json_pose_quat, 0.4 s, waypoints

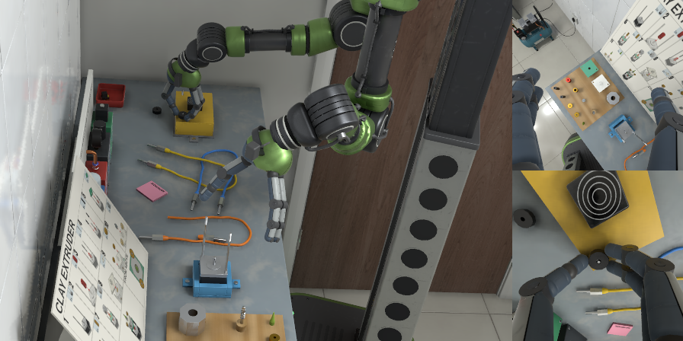R 536 -114 65, -4 0 -100, -99 13 4, 19, tips 0 -19 145, 12 17 147, -12 17 147. L 249 584 364, 23 51 -83, 91 -42 0, 126, tips 0 75 145, 12 -74 147, -12 -74 147. Base. Camera 91 1661 1281, 10 -79 -60, -97 -21 12
{"right": {"position": [0.536, -0.114, 0.065], "rotation": [0.013, 0.661, -0.750, -0.014], "gripper": 0.019, "thumb": [0.000, -0.019, 0.145], "index": [0.012, 0.017, 0.147], "middle": [-0.012, 0.017, 0.147]}, "left": {"position": [0.249, 0.584, 0.364], "rotation": [0.157, -0.806, -0.515, -0.246], "gripper": 0.126, "thumb": [0.000, 0.075, 0.145], "index": [0.012, -0.074, 0.147], "middle": [-0.012, -0.074, 0.147]}, "base": [0.000, 0.000, 0.000]}

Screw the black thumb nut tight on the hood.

{"right": {"position": [0.536, -0.115, 0.065], "rotation": [0.007, 0.322, -0.947, -0.016], "gripper": 0.000, "thumb": [0.000, 0.019, 0.121], "index": [0.012, -0.014, 0.131], "middle": [-0.012, -0.014, 0.131]}}
